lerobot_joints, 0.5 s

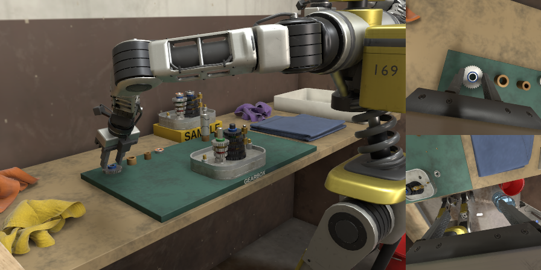R joints 123 72 -87 129 -59 110 -117, 280 -270 1139, 0 0 -100, 0 -100 0, 110. L joints 84 50 -111 81 -113 41 46, 589 323 847, 50 0 -87, 0 -100 0, 40. Torso joints 427. Base. Camera -356 856 1228, 69 -66 -28, -70 -72 -3
{"right_j1.pos": 123.4, "right_j2.pos": 72.3, "right_j3.pos": -87.0, "right_j4.pos": 129.1, "right_j5.pos": -58.9, "right_j6.pos": 109.5, "right_j7.pos": -117.5, "right_grip.pos": 100, "left_j1.pos": 84.2, "left_j2.pos": 50.4, "left_j3.pos": -110.8, "left_j4.pos": 80.8, "left_j5.pos": -113.0, "left_j6.pos": 40.8, "left_j7.pos": 45.7, "left_grip.pos": 36, "t1.pos": 426.6, "forward.pos": 0.0, "left.pos": 0.0, "turn_left.pos": 0.0}

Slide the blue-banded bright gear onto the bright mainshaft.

{"right_j1.pos": 123.4, "right_j2.pos": 72.3, "right_j3.pos": -87.1, "right_j4.pos": 129.1, "right_j5.pos": -58.9, "right_j6.pos": 109.5, "right_j7.pos": -117.5, "right_grip.pos": 100, "left_j1.pos": 83.7, "left_j2.pos": 50.2, "left_j3.pos": -110.8, "left_j4.pos": 80.5, "left_j5.pos": -113.3, "left_j6.pos": 40.4, "left_j7.pos": 45.9, "left_grip.pos": 0, "t1.pos": 426.6, "forward.pos": 0.1, "left.pos": 0.0, "turn_left.pos": 0.0}
